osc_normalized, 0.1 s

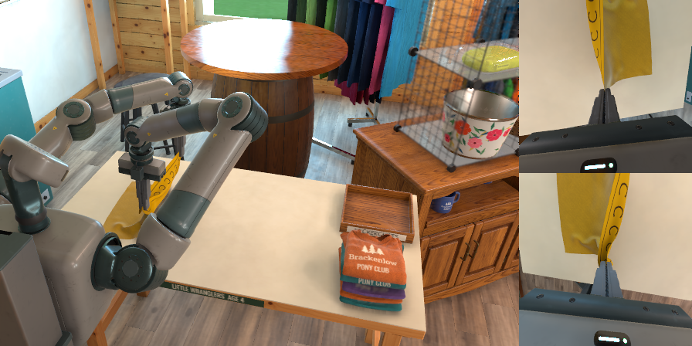R 414 -86 146, 0 7 -100, -1 -100 -7, 2. L 699 -96 171, 0 7 -100, 1 100 7, 2. Base. Camera -654 -675 1045, 82 17 -55, 22 -97 2

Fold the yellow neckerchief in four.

[0.001, 0.000, -0.037, -0.027, -0.002, -0.005, 0.96, -0.001, 0.021, -0.022, -0.022, 0.003, 0.005, 1.00, 0.000, 0.000, 0.000]
